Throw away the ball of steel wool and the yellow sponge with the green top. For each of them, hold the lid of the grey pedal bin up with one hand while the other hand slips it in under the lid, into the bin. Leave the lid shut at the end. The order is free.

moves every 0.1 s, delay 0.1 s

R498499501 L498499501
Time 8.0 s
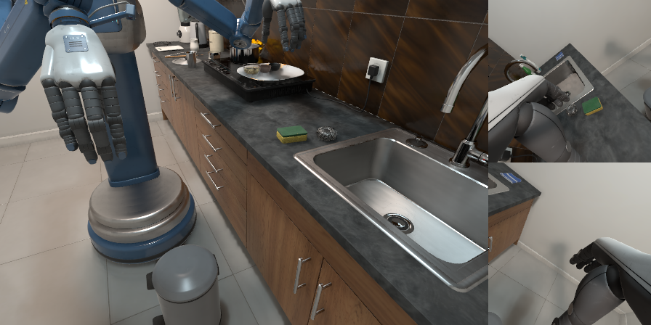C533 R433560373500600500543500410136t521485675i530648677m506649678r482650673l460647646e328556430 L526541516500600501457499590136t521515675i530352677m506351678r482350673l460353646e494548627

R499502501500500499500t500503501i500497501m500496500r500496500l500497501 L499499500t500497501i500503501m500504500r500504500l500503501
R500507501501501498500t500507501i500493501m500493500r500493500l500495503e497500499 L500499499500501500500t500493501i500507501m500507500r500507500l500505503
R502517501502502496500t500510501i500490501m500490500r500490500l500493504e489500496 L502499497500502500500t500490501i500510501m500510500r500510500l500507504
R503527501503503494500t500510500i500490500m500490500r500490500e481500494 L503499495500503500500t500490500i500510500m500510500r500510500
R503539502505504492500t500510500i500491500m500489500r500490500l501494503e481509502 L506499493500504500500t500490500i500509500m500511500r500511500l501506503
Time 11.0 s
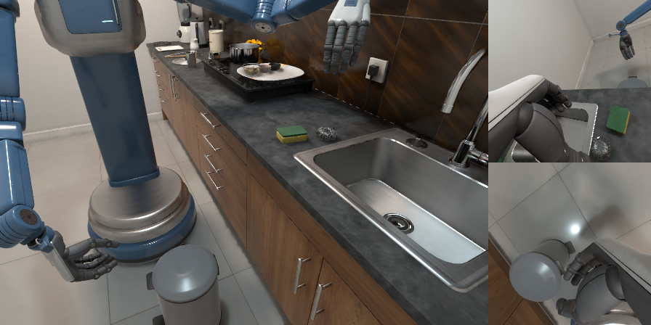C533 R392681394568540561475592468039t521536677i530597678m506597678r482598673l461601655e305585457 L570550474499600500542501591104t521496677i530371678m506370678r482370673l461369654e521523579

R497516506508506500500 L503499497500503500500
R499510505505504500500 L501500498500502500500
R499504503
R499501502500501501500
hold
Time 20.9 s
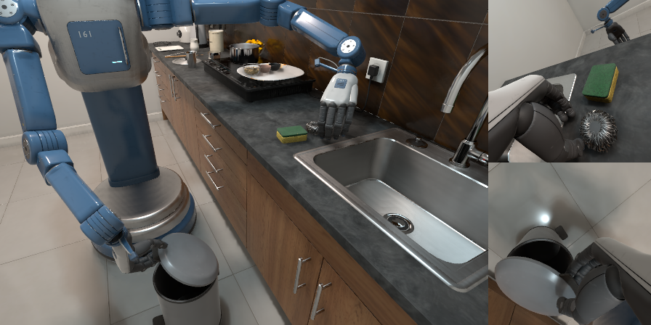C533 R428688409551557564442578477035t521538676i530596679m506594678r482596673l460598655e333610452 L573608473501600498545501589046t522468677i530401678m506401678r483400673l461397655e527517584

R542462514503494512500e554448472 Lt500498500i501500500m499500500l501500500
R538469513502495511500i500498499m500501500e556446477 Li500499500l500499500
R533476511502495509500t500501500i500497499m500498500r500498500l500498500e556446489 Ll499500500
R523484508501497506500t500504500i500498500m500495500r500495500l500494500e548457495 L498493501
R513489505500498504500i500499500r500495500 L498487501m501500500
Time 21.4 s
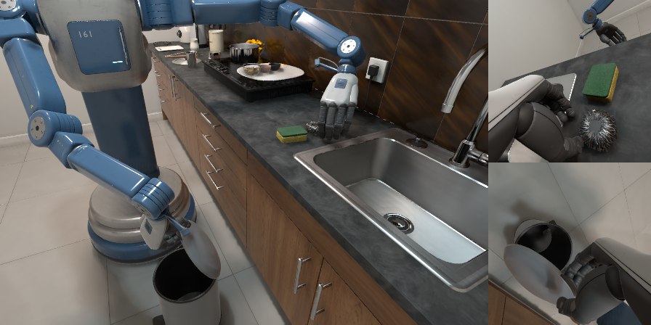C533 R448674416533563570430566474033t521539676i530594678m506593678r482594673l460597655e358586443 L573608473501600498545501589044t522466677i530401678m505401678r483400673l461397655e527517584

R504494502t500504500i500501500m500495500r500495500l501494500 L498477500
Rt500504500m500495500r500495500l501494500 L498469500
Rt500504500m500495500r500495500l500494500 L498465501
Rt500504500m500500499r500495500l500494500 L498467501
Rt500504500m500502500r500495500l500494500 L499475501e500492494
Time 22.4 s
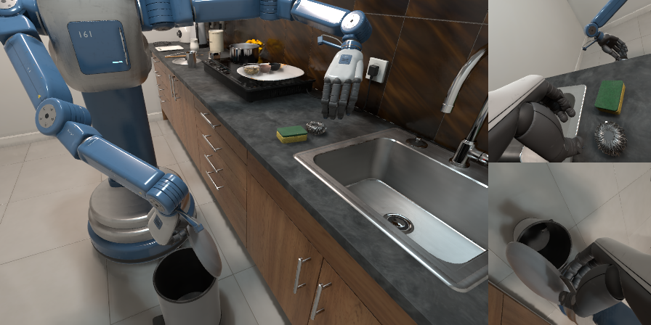C533 R450672417531564570428564473019t522551677i530595678m506588678r482579673l461579655e361584444 L573589473501600498545501589044t522466677i530401678m506401678r483400673l460397655e526512587

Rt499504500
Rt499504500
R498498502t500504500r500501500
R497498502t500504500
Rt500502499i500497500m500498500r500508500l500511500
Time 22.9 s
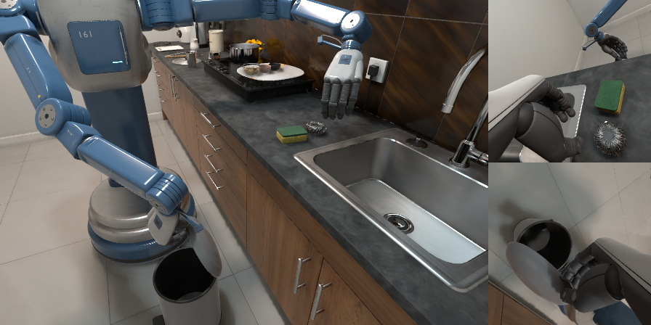C533 R450672417531564570428564473013t521557677i530595678m506588678r482578673l461577655e360584444 L573589473501600498545501589044t522466677i530401678m506401678r483400673l460397655e526512587

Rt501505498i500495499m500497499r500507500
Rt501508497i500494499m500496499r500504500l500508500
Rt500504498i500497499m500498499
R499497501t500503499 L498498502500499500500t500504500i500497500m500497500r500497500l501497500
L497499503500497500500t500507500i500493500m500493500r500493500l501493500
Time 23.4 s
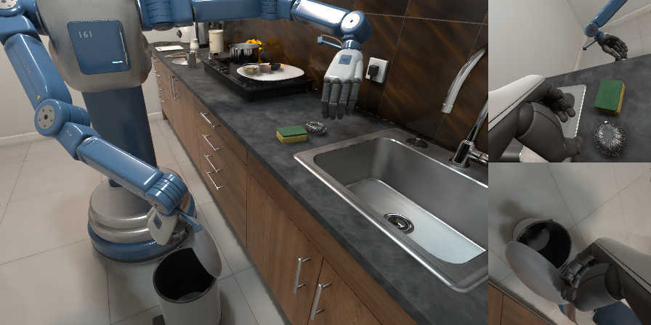C533 R450672417531564570428564473006t522561675i530592678m506586678r482584673l461588655e360585444 L573589473501600498545501589044t522466677i530401678m506401678r483400673l460397655e526512587

L496499505500496500500t500510500i500490500m500490500r500490500l500490500
L495499507500496500500t500511500i500489500m500489500r500489500l500490500
L494499508500496500500t500511500i500490500m500489500r500489500l500492500
L494500507500495500500t500511500i500490500m500490500r500489500l501493500
L494500507500495501500t500511500i500490500m500490500r500490500l501492501
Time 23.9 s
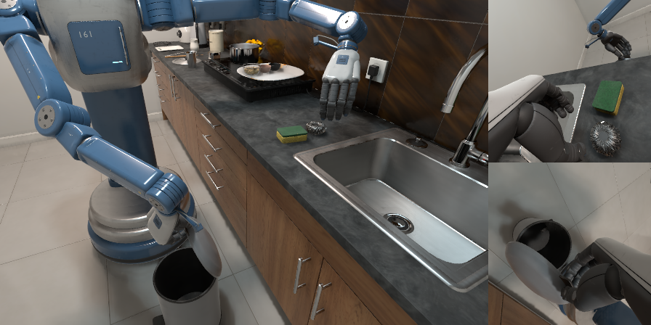C533 R450672417531564570428564473006t522561675i530592678m506586677r482584673l461588655e360585444 L571590476501600499538501592075t521481677i530385678m506385678r482384673l461383655e525514594

L494500507500496501500t500509500i500492500m500492500r500492500l500490500
L495500508500496500500i500495500
L495500508500495500500
L494500507501495501500
L495501507501495501500
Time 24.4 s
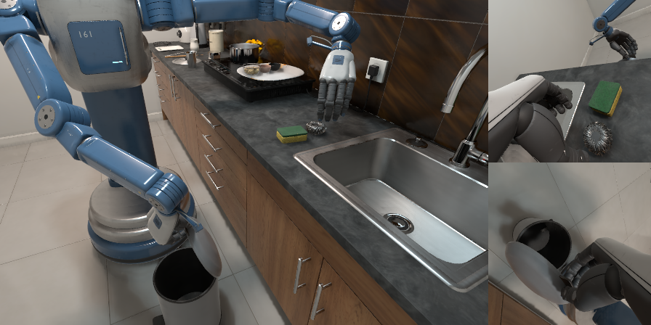C533 R450672417531564570428564473006t522561675i530592678m506586677r482584673l461588655e360585444 L569591479500600499531501595095t521492677i530376678m506376678r482375673l461372654e524515600

L495501507500495500500
L495501507500495500500
L494502507500495501500
L495503506500495501500
L496508506500496500500
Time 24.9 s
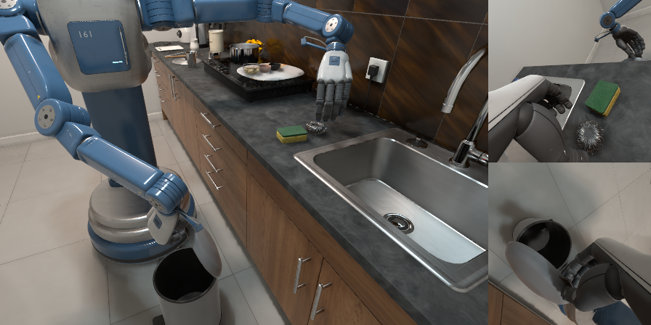C533 R450672417531564570428564473006t522561675i530592678m506586677r482584673l461588655e360585444 L567593483499600500520500598095t521492677i530376678m506375678r482375673l461372654e523517606

L495515507500498500500
L495522505500499500500
L497526503
L498524501t500496500i500503500m500503500r500503500l500506501
L499517501t500492500i500507500m500507500r500507500l500509501
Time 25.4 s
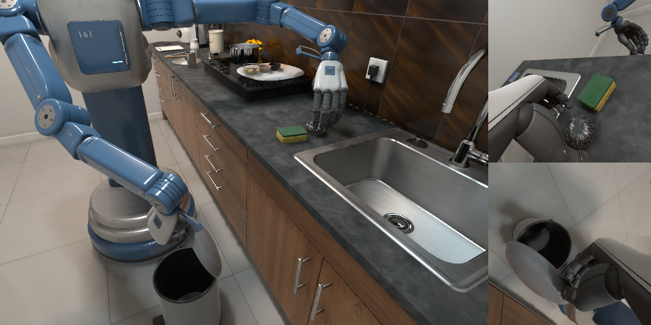C533 R450672417531564570428564473006t522561675i530592678m506586677r482584673l461588655e360585444 L566602485499600500517500599095t521492677i530376678m506375678r482375673l461372654e522519608

L499508501t500490500i500510500m500510500r500510500l500511500
L498502501t500489500i500511500m500511500r500511500l500510500
Lt500490500i500510500m500511500r500511500l500510500
Lt500490500i500510500m500511500r500511500l500510500
Lt500491500i500511500m500511500r500510500l500504500
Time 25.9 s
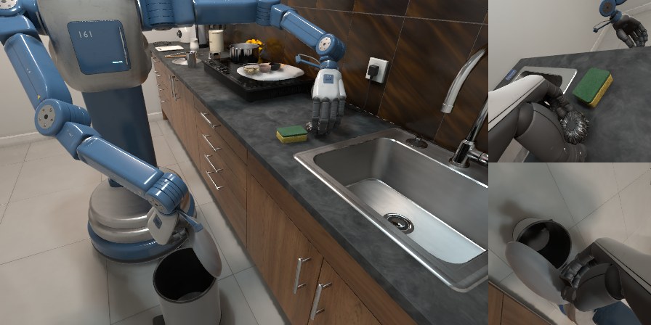C533 R450672417531564570428564473006t522561675i530592678m506586677r482584673l461588655e360585444 L566607485499600500517500599068t522478677i530389678m506389678r482388673l461389655e523520607

Lt500499500i500501500m500499500r500504500
Lt500495499i500500499m500498499l500499500
Lt501490498i500501499m500498499
Li500504499m500502499
Lt500491499i500508499m500506499r500501500l500501500
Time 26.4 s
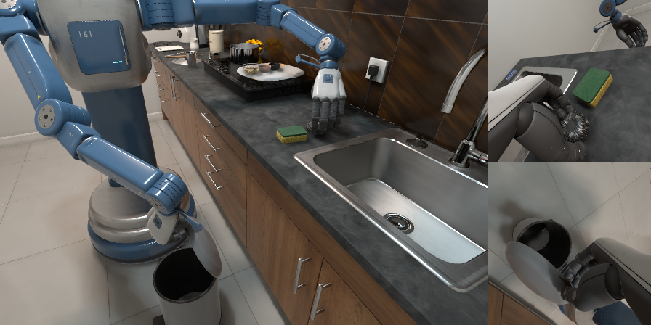C533 R450672417531564570428564473006t522561675i530592678m506586677r482584673l461588655e360585444 L566607485499600500517500599063t522475677i530391678m506391678r482396673l461393655e523520607

Lr500502500l500503500
Lr500503500
Lt500490499l500503500
Li500506500
L499496500
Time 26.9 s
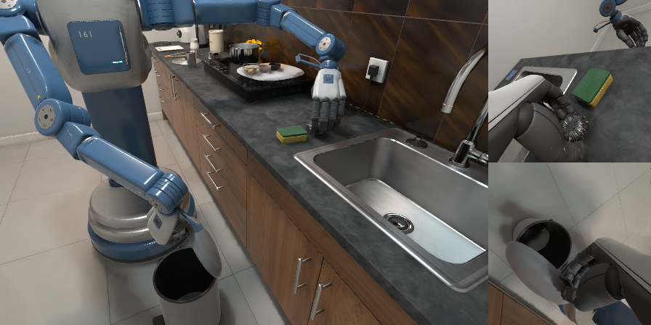C533 R450672417531564570428564473006t522561675i530592678m506586677r482584673l461588655e360585444 L566607485499600500517500599059t521474676i530393678m506394678r482399673l461397655e523520607

L499491500
L498483500t501490499i500507499m500505500r500501500l500501500
L498473501
L498467501
L498464501t501490499i499507499m500504499r500502500l500501500
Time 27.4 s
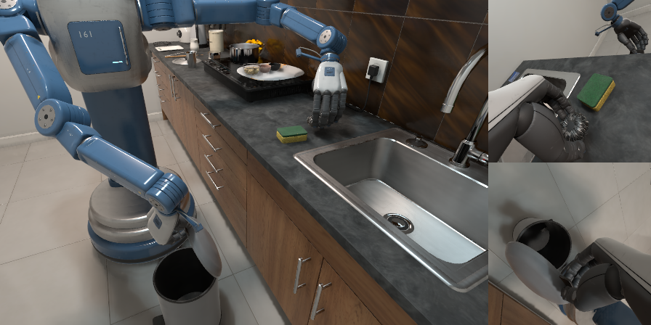C533 R450672417531564570428564473006t522561675i530592678m506586677r482584673l461588655e360585444 L566599485499600500517500599057t521473677i530395678m506395678r483400673l461398655e522519608

L499470501e500494496
L499479501e501494494
L499488500e502495493
L498495500t501489498i500507499m500505499r500501500l500502500
hold
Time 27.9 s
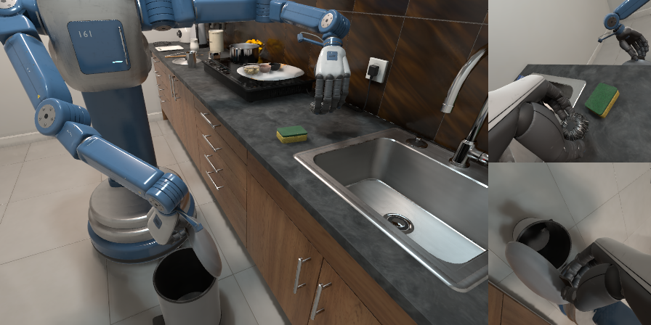C533 R450672417531564570428564473006t522561675i530592678m506586677r482584673l461588655e360584444 L566588485499600500517500599055t522472677i529396678m506396678r483402673l461398655e522518609

hold
hold
L494498499
L488497496501501500500
L478496492
L469496488502501499500
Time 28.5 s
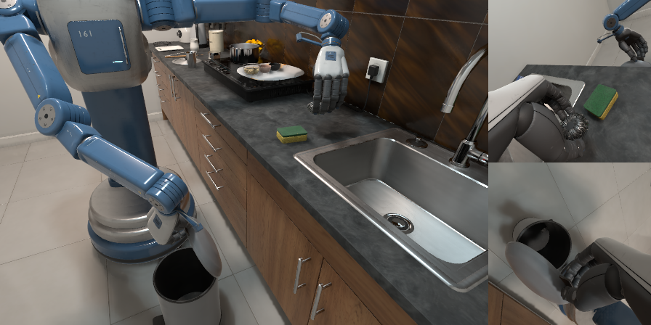C533 R450672417531564570428564473006t522561675i530592678m506586677r482584673l461588655e360584444 L564589484499600501518500598053t522471676i529397678m506397678r483403673l461400655e522518609

L458497485503502499500
L451497482503502499500t499491499i500507499m500504499
L447498481503503499500
L446500481502503499500e503491484
L446502482502502499500
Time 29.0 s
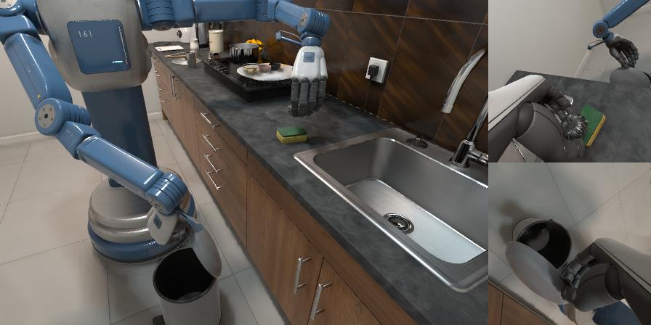C533 R450672417531564570428564473006t522561675i530592678m506586677r482584673l461588655e360584444 L542588476501600506521494598052t521471676i529398678m506398678r483403673l461400655e523517607

L447503483503502499500
L447506484503503500500
L447508485502503500500t501490498m500504499r500502500l500502500
L447510486502502499500e504489473
L446512487502502499500e504488470
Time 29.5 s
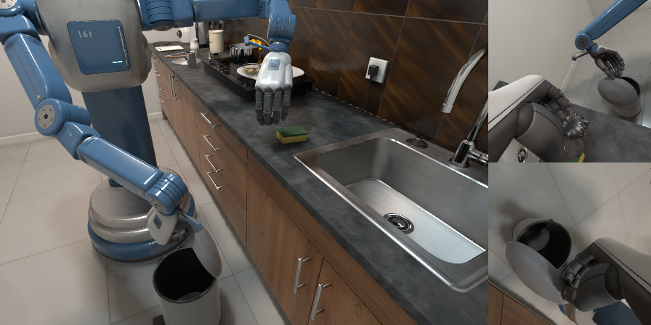C533 R450672417531564570428564473006t522561675i530592678m506586677r482584673l461588655e360584444 L515591467504599511525488596051t521470676i529398678m506398678r483403673l461401655e525512597

L447514487502502498500e503489466
L447517489502502498500e503491465
L448519490501502498500e501493461
Rm500499500 L448520491501502498500e500493458
L449523492501502498500e499496457
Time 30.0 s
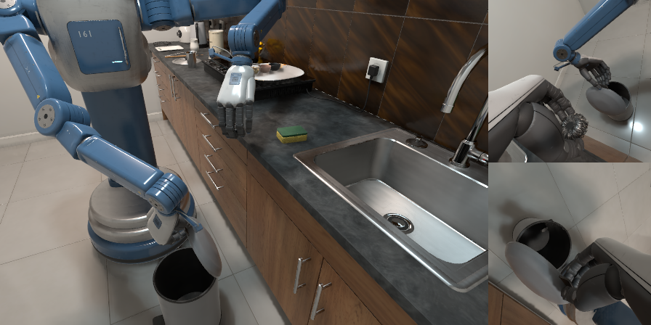C533 R450672417531564570428564473006t522561675i530591677m506586677r482584673l461588655e360584444 L485601460509598516527482595050t521469676i529398678m506399678r483405673l461402655e526505575

L450524493501502498500e497499453
L452527495501502498500e496503454
L452529495500502497500e494506451
L453531497500502496500
L454532497500502496500
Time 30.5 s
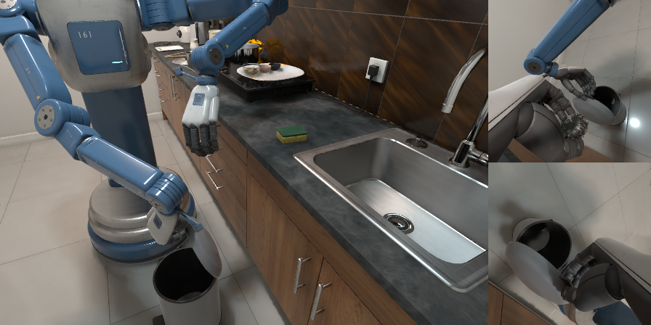C533 R450672417531564570428564473006t521561675i530591677m506586678r482584673l461588655e360585444 L462614456514597519529478593049t521469676i529398678m506399678r483405673l461402655e525505555

L455534499500502496500
L457536500499501495500e484523448
L458537500498501494500
L459539500498502493500
L461541501498502492500
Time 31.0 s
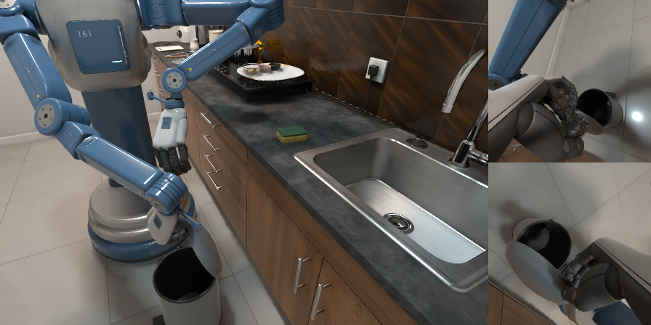C533 R450672417531564570428564473006t522561675i530591677m506586678r482584673l461588655e360584444 L438635455525595518529475592049t521469676i529399678m506399678r483405673l461402655e515519521

L463543501497501491500e468541450
L466545502496501490500e464542452
L468547502496501489500
L473549500495501487500
L477551499494501486500e453551465
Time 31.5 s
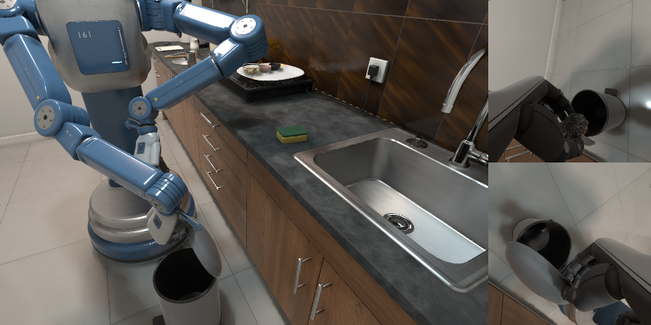C533 R450672417531564570428564473006t521561675i530591677m506586678r482584673l461588655e360585444 L422656455539591514527474593049t521469676i529399678m506399678r483405673l461402655e501537501

L483553495493501486500e453548471
L489553490493501486500e455549480
L497552483493501487500e467558499
L505549478493501488500e477562515
L513546474494500490500e480549514
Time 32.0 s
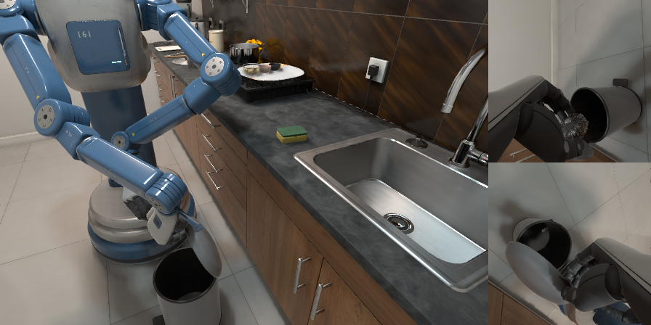C533 R450672417531564570428564473006t522561675i530591677m506586678r482584673l461588655e360585444 L415686448562578503521479595049t522469676i529399678m506399678r483405673l461402655e476571491

L517543471494501492500e482539513
L520541469495501494500e486534515
L523540471495501495500e488534518
Rt500502499m500498499 L525538472496501496500e489533520
L526537476496501497500t500492499i501506499m500504499e491534524
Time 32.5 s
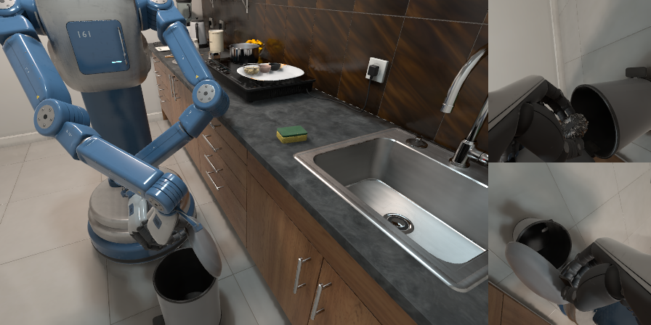C533 R450672417531564570428564473006t522561675i530592677m506586678r482584673l461588655e360584444 L423706434571570499519483597049t522469676i529399678m506399678r483405673l461402655e467587496

L527533480e491526519
L525531484497501499500e489517510
Rm500499500 L524529485e487512504
L523529488e486513503
L523527490e486512502
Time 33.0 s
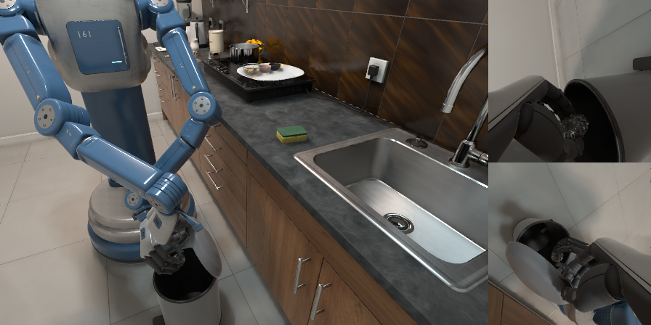C533 R450672417531564570428564473006t521560675i530591677m506585677r482584673l461588655e360584444 L434724423574568496518485597049t521469676i530399678m506399678r483405673l461402655e460599502

L521526492499500499500t500494499i500504499m500503499
L517519495t500498500i500501500m500501500
L512511497t500501500i500499500m500499500
L508504500r500499500l500499500
L503501501t500501500i500499500m500499500r500498500l500498500
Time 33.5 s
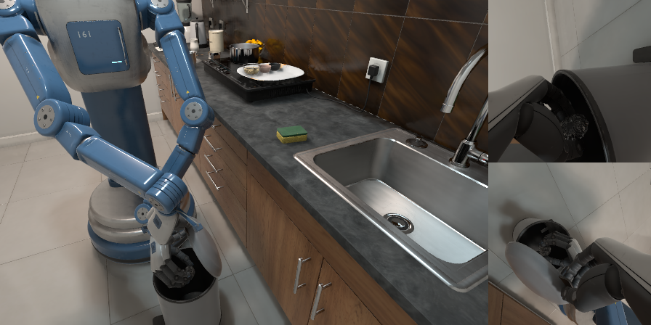C533 R450672417531564570428564473006t521560675i530591677m506585678r482584673l461588655e360584444 L443736418574567496518486597051t521471676i530398678m506398678r483405673l461402655e453604503

Li500499500m500499500
Lt500502500i500497500m500497500r500496500l500496500
Lt500507500i500493500m500493500r500491500l500492500
Lt500510500i500491500m500490500r500486500l500486500
Lt500511500i500490500m500489500r500485500l500483500
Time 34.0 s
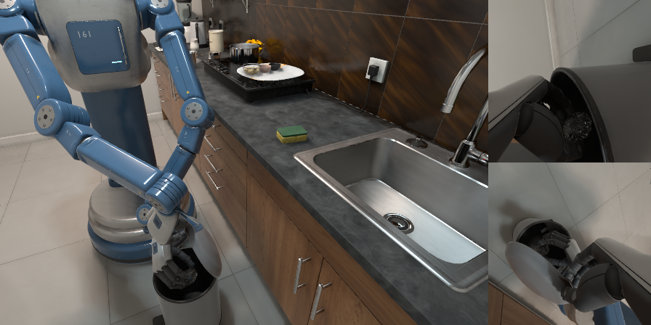C533 R450672417531564570428564473006t521561675i530591677m506585678r482584673l461588655e360584444 L443736418574567495519486597058t521474676i530394678m506395678r483399673l460397655e453604503

Lt500510500i499490500m500489500r500485500l501485500
hold
hold
hold
hold
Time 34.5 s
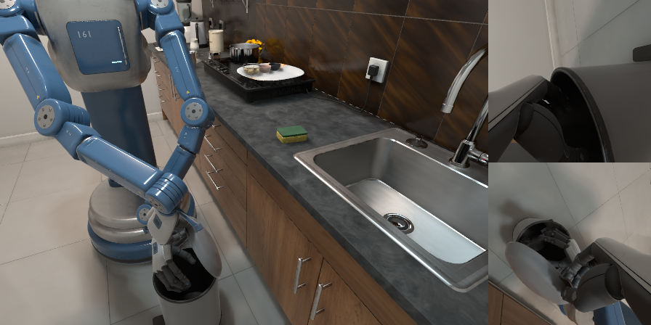C533 R450672417531564570428564473006t521561675i530591677m506585678r482584673l461588655e360584444 L443736418574567495519486597086t521487676i529381678m506380678r482379673l461377655e453604503

L500499500
L501499500
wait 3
Rm500498499 L496495498
L492490496
L485482493500501501500
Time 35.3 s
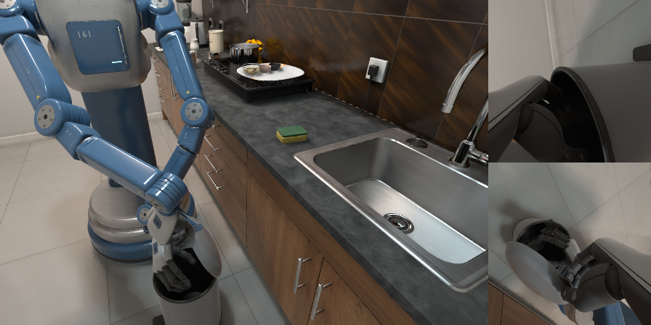C533 R450672417531564570428564473006t521560675i530591677m506585678r482584673l461588655e360584444 L443736418574567495519486597086t521487676i529381678m506380678r482379673l461377655e453604503

L480475491501502501500
L476468490502503501500e506485487
L473463491502504501500e508481485
L470458494503506502500e513477485
L468454497505508502500e516475486
